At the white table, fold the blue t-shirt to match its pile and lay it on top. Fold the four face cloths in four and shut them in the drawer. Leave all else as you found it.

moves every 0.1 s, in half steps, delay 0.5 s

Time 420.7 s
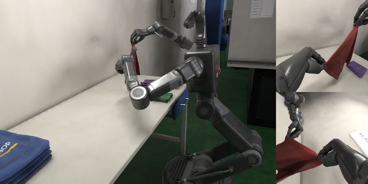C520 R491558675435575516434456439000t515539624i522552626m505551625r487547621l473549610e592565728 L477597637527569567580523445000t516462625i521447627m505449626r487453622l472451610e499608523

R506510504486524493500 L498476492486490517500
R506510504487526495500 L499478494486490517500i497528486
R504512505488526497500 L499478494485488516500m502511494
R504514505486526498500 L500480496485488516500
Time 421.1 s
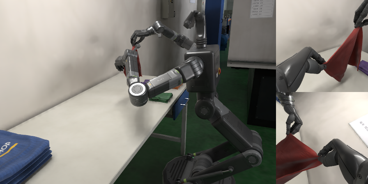C520 R492561676445581519421456458000t515539624i522552626m505551625r487547621l473549610e590563727 L474592633509578562581530450000t516462625i521446627m505448626r487453622l472451610e497602523

R504516505486526498500 L500478496485488516500
R504518505486526498500e492498497 L500482496485486516500
R503520503487524500500e492500497 L500482496487486515500
R503522503487526501500e493502499 L501482497485486516500
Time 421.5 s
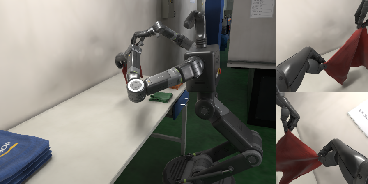C520 R492563677451584520414456475000t515539624i522552626m505551625r487547621l473549610e588562727 L473588632496583555581535452000t516461625i521446627m503452625r487453622l472451610e495599525

R503524503486526502500 L502482499484486514500
R504524505486526502500 L502482499484486514500
R504526505486526502500 L502484499484486514500
R503528503486526504500 L502484499484486514500
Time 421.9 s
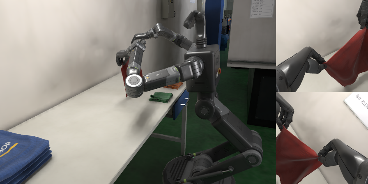C520 R493567679456587520411455496000t515539624i522552626m505551625r487547621l473549610e586562726 L472585630482587545581539456000t518461625i522446627m507451625r487453622l472451610e493594529

R504528500489526505500 L503486501484486512500
R504524500491520504500 L503488501487488510500
R503516501493514503500 L503490501490492507500
R502508499496508502500
